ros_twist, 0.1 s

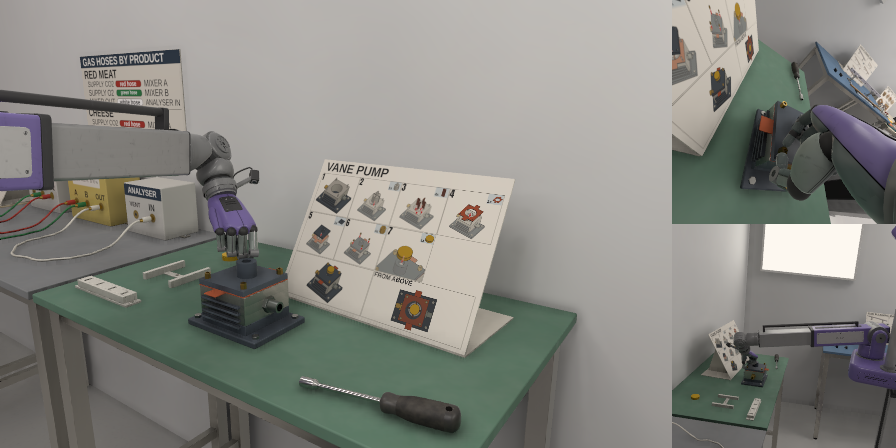R 723 163 912, 0 1 -100, -20 -98 -1, 0, tips 18 34 104, 19 60 104, 7 32 70, -8 28 65, -17 31 57. Base. Camera 192 -652 1235, 67 70 -25, 72 -69 -1

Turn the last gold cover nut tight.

twist: {linear: {x: 0.002, y: -0.009, z: 0.000}, angular: {x: -0.03, y: 0.03, z: 2.16}}
gripper: {position: 0.006}
thumb: {thumb_x: 0.004, thumb_y: 0.014, thumb_z: 0.002}
index: {index_x: 0.000, index_y: 0.000, index_z: 0.000}
middle: {middle_x: 0.000, middle_y: 0.010, middle_z: 0.015}
ring: {ring_x: 0.000, ring_y: 0.010, ring_z: 0.025}
little: {little_x: 0.000, little_y: 0.004, little_z: 0.020}
cmd_vel: {linear: {x: 0.000, y: 0.000}, angular: {z: 0.00}}
